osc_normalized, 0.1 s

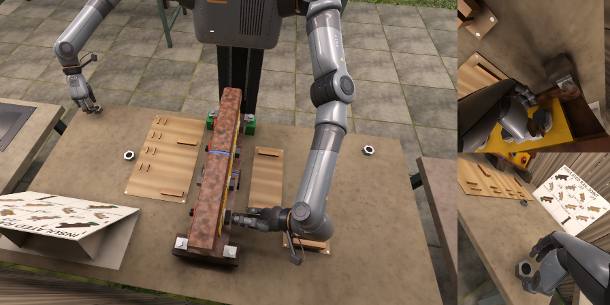R 242 -601 36, 1 0 -100, 93 36 0, 42, tips 17 17 123, 26 76 125, 6 76 125, -13 40 67. L 658 83 112, 0 -100 0, 27 0 96, 44, tips 17 -17 123, 26 -78 125, 6 -78 124, -13 -40 66. Base. Camera 840 87 795, -51 -8 -86, -15 99 0

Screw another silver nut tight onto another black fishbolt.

[-0.003, 0.010, -0.036, 0.000, 0.000, 0.000, 0.26, 0.002, 0.007, 0.000, -0.001, -0.007, 0.000, 0.000, -0.007, 0.000, 0.000, 0.000, 0.000, 0.002, -0.026, 0.004, 0.000, 0.000, 0.000, 0.02, 0.000, 0.000, 0.000, 0.000, 0.000, 0.000, 0.000, 0.000, 0.000, 0.000, 0.000, 0.000, 0.000, 0.000, 0.000]
